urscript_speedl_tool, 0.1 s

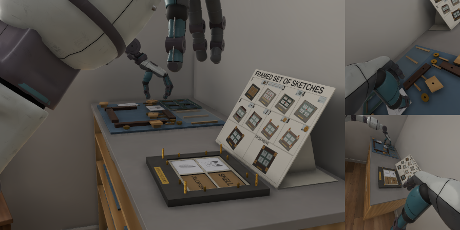R 31 47 566, 0 100 0, 38 0 93, 119, tips 21 -14 152, 30 130 154, 6 130 155. L -72 330 1723, 0 100 -1, -100 0 -2, 59, tips 21 -18 153, 30 -97 155, 6 -98 154. Base. Camera 427, 0 24 97, 100 0 0

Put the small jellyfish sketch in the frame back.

speedl(in_tool([0.000, 0.000, 0.000, 0.00, 0.00, 0.00]), a=5) # right
rq_move(0) # right
set_thumb([0.000, 0.000, 0.000]) # right
set_index([0.000, 0.000, 0.000]) # right
set_middle([0.000, 0.000, 0.000]) # right
speedl(in_tool([-0.201, 0.005, 0.044, 0.01, -0.02, -0.79]), a=5) # left
rq_move(129) # left
set_thumb([0.000, 0.000, 0.000]) # left
set_index([0.000, 0.000, 0.000]) # left
set_middle([0.000, 0.000, 0.000]) # left
set_base([0.000, 0.000, 0.00])
